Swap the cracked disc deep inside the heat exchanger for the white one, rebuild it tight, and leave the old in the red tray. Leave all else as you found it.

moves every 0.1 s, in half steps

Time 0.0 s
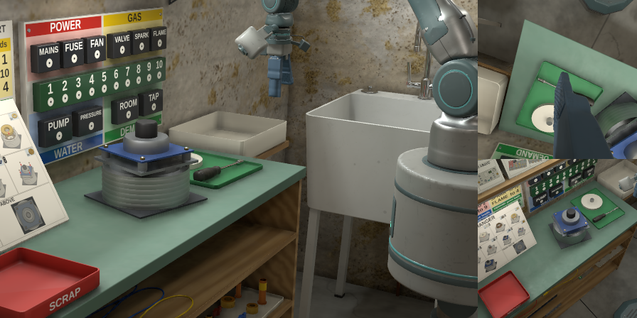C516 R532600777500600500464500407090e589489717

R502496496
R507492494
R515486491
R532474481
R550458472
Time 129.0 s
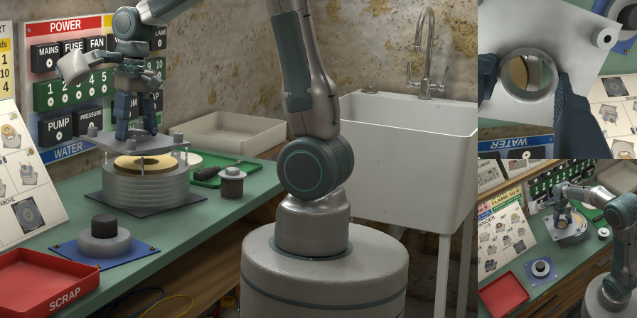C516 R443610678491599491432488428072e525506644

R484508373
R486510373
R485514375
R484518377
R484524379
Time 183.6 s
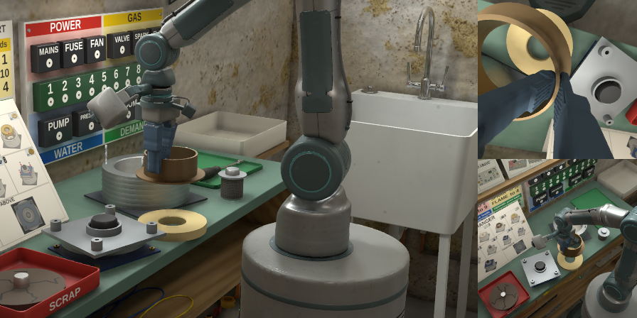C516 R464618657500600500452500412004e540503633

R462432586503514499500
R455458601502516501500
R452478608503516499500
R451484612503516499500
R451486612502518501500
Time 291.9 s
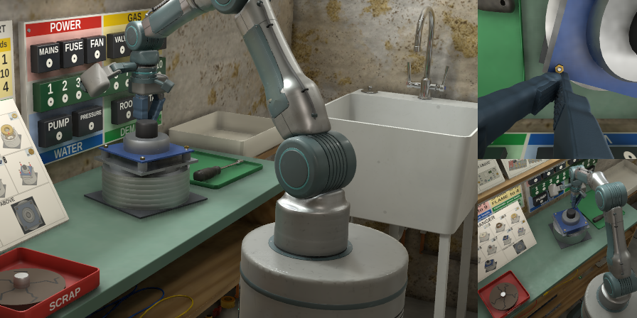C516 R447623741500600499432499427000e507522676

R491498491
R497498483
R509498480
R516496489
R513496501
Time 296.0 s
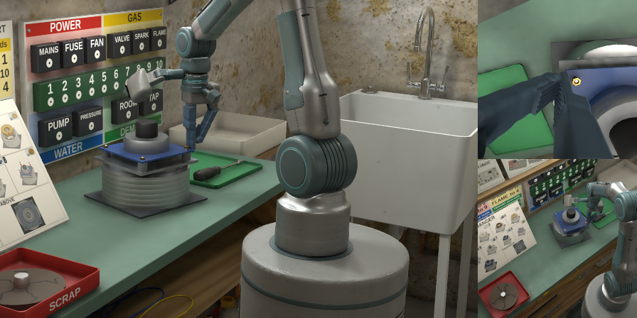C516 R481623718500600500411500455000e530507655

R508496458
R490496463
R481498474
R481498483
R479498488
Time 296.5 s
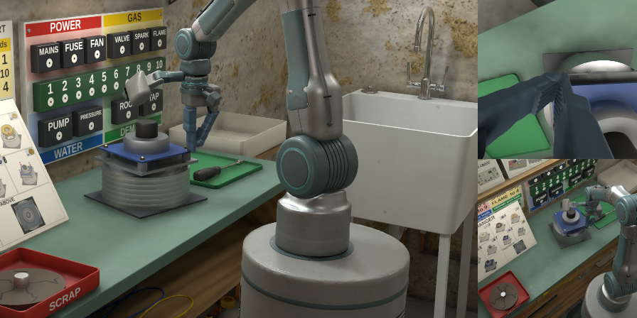C516 R481623711501600500411500455000e531506651

R478498495
R483498503
R488498512
R484496530
R481496544
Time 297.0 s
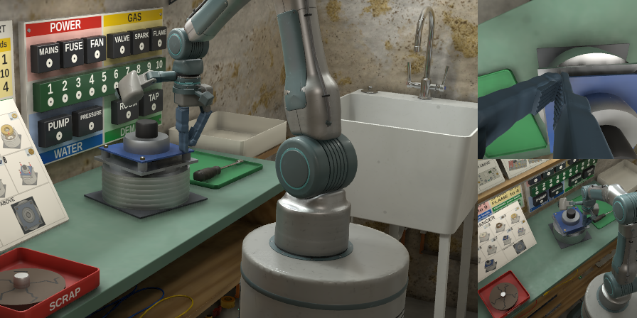C516 R476623712500600500411500455000e529507653

R483498538
R493498521
R504496511
R511498509
R518498508
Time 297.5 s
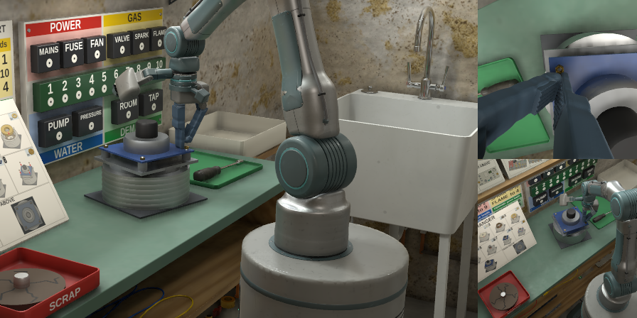C516 R474623718500600500411500455000e526508657

R526498505
R532498501
R537498495
R534498478
R526498461
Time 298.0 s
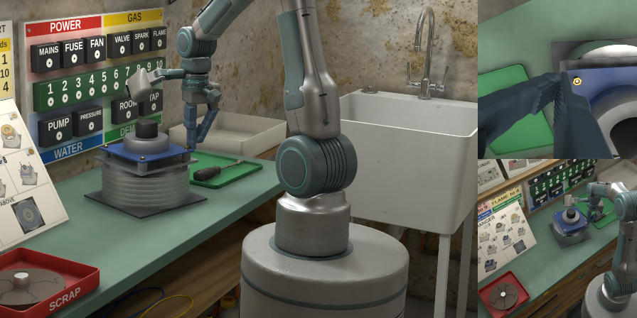C516 R482623718500600500411500455000e530507655

R506498457
R490496463
R481498474
R480498480
R478498486
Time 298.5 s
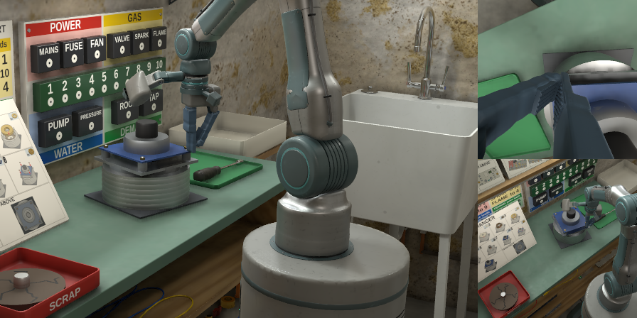C516 R481623711501600500411501455000e531506651

R479498493
R485496504
R490496513
R484498530
R481498542
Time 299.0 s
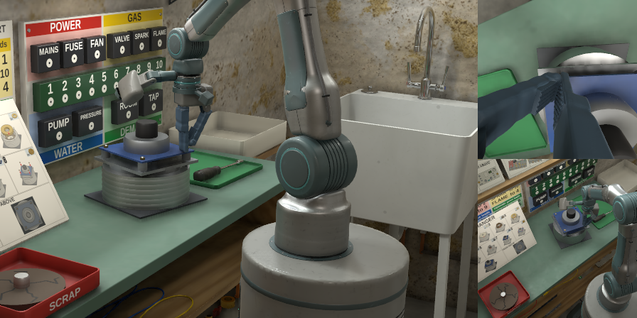C516 R476623712500600500411500455000e529507653

R483498538
R492498523
R503496512
R511498509
R518498508
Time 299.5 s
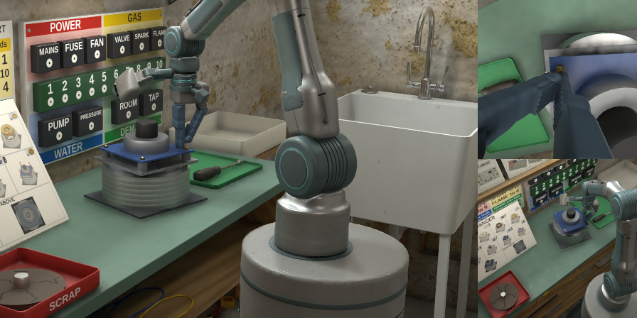C516 R474623719500600500411500455000e526508657

R526498505
R531498503
R536498494
R535498476
R526498461
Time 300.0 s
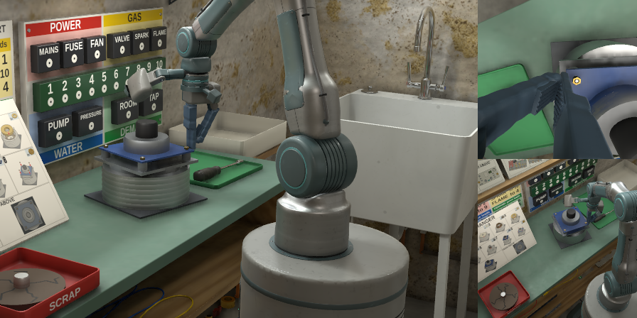C516 R482623718500600500411500455000e530507655

R508496458
R490498463
R481498474
R479498482
R477498488
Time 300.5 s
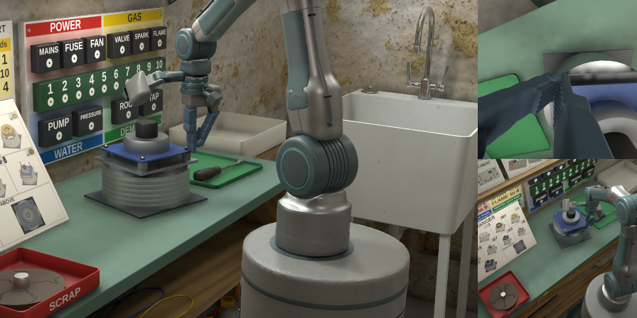C516 R481623711501600500411501455000e531506651

R478496495
R483498503
R488498512
R484496530
R481498544
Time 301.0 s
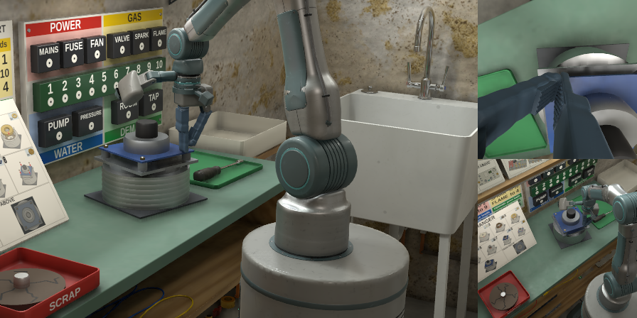C516 R476623712500600500411500455000e529507653

R483498538
R494498524
R503498512
R509498509
R499498502
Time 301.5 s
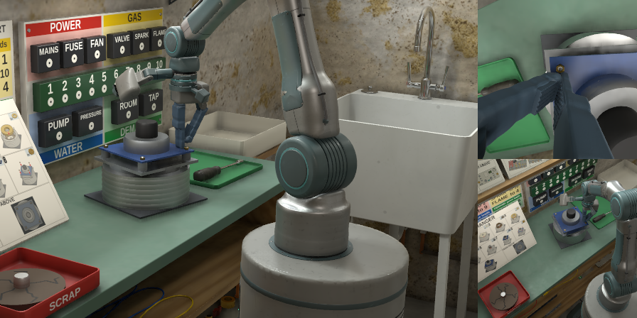C516 R474623718500600499411500455000e526508657

R485498494
R488498484
R503498479
R515496485
R514498498
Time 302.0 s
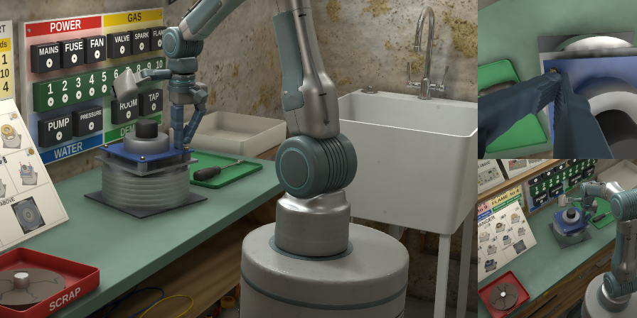C516 R474623716500600500411500455000e526508656

R505498509
R500498511
R506498511
R509498509
R498498504
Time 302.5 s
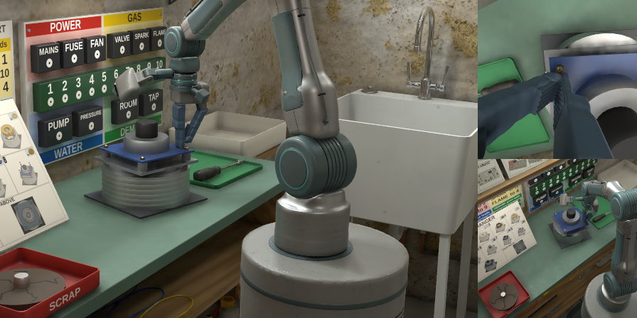C516 R474623719500600500411500455000e526508657

R485498495
R481498494
hold
hold
hold
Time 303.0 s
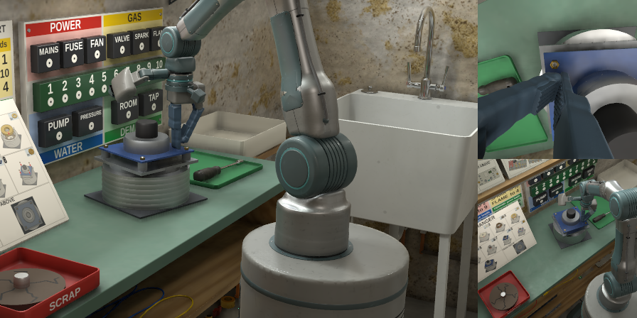C516 R472623718500600500411500455000e525509657

R508496488
R514496482
R517496486
R513498499
R505498509
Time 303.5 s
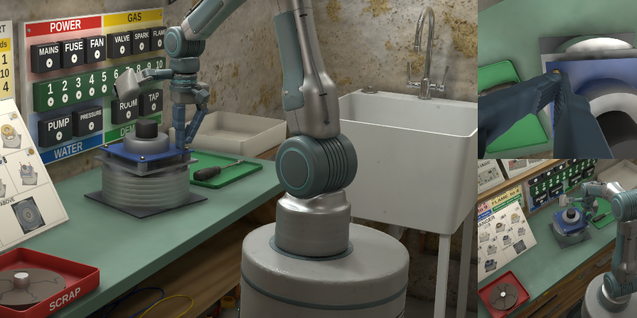C516 R474623716500600500411500455000e527508656

R501498512
R506498511
R509498509
R499498502
R485498494
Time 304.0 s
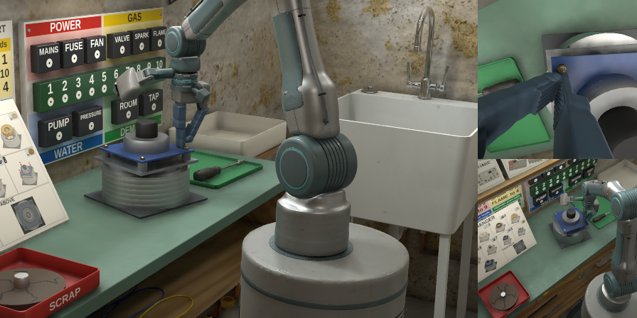C516 R474623719500600500411500455000e526508657

R488498484
R503498479
R515498487
R513498499
R505498509
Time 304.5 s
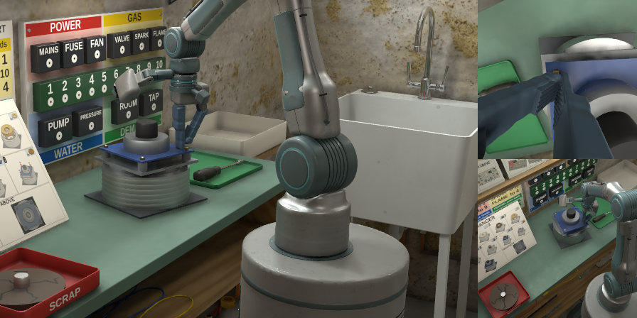C516 R474623716500600500411500455000e527508656

R501496512
R506496511
R509498509
R499498502
R487498494
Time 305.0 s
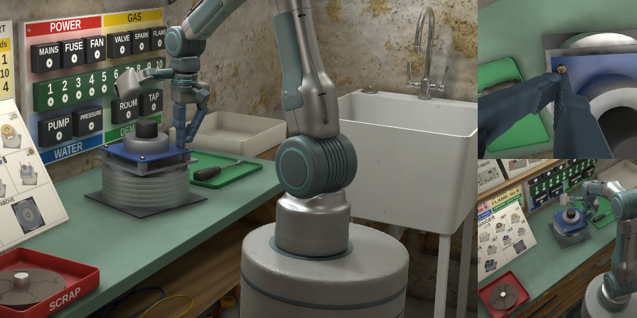C516 R474623719500600500411500455000e526508657

R487498485
R503498479
R515498487
R513498499
R505498509
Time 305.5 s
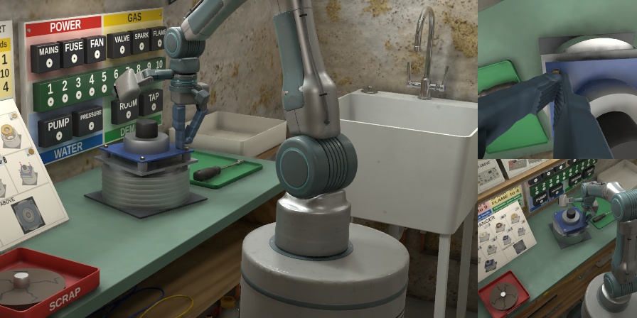C516 R474623716500600500411500455000e527508656

R501496512
R506496511
R509498510
R499498502
R487498494
